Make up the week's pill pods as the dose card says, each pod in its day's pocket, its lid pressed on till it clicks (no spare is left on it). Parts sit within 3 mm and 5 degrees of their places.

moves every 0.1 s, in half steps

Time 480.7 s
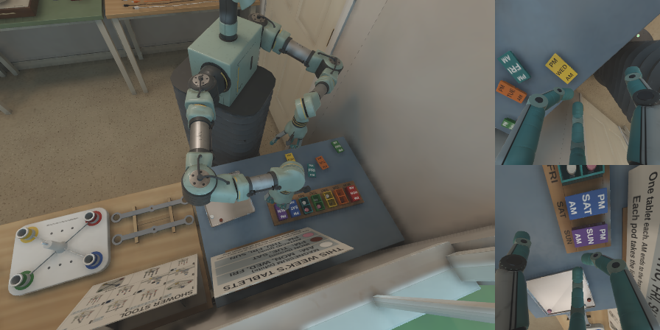C562 R550714326500600500459500409062t500415646i513508647m486508647e477645312 L568715397500600500400500495061t500585646i513492646m486493646e601660456

B499503573
B499503569
B498503565
B498503561
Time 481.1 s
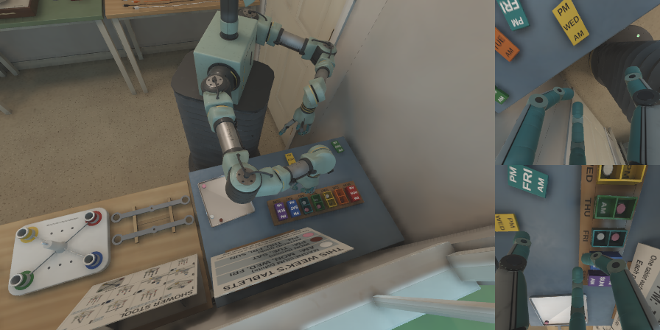C562 R574715343500600500478500403062t500415646i513508647m486508647e507646314 L578715415500600500403500475061t500585646i513492646m486493646e598660480

B499503556
B499502551
B499502545
B499502540
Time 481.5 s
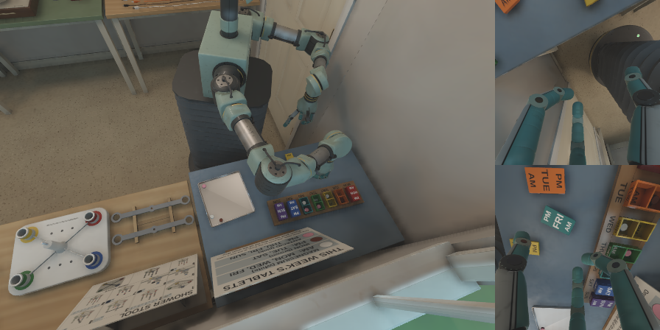C562 R590714357500600500492500400062t500415646i513508647m486508647e528646320 L583715430500600500408500461061t500585646i513492646m486493646e593660498

B500502534
B500501528
B500501521
B499501515
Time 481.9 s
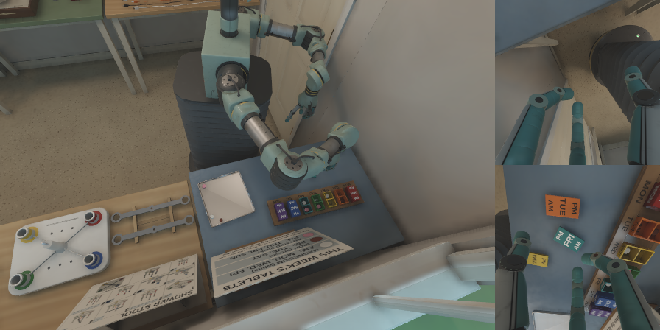C562 R597714365500600500499500400062t500415646i513508647m486508647e540646324 L585715438500600500411500455061t500585646i513492646m486493646e589660507

B499501509
hold
hold
hold
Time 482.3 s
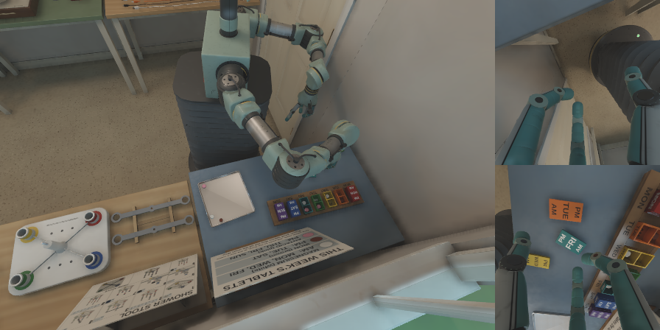C562 R598714367500600500501500400062t500415646i513508647m486508647e542646325 L585715439500600500412500453061t500585646i513492646m486493646e588660509

R495508496500502500500
R492524488500504500500
R486552475498506499500
R482572468498508499500
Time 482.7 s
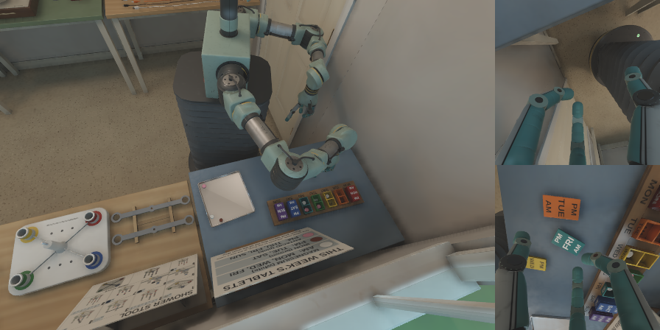C562 R597719365500600500499500400062t500415646i513508647m486508647e541647325 L585715439500600500411500453061t500585646i513492646m486493646e588660509

R485568473
R489548483500504500500
R494524493
hold
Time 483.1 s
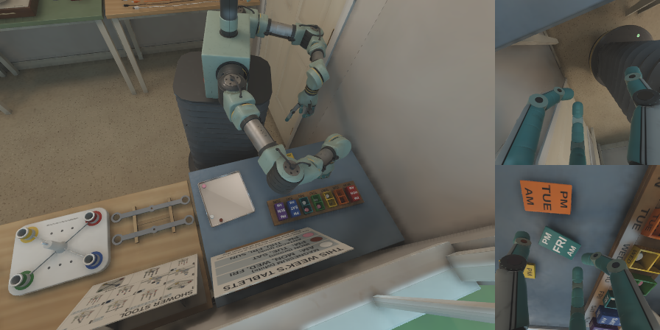C562 R596728362500600500496500400062t500415646i513508647m486508647e539651324 L585715439500600500411500453061t500585646i513492646m486493646e588660509

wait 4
R499496504
hold
hold
R500504504
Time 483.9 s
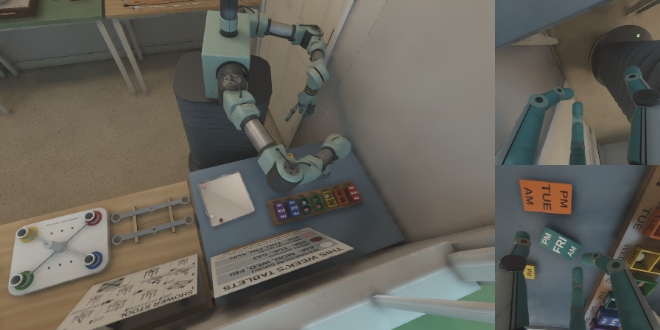C562 R595728362500600500496500400062t500415646i513508647m486508647e539651324 L585715439500600500411500453061t500585646i513492646m486493646e588660509

R501512503501498498500
R501524503
R501532503
R499532502
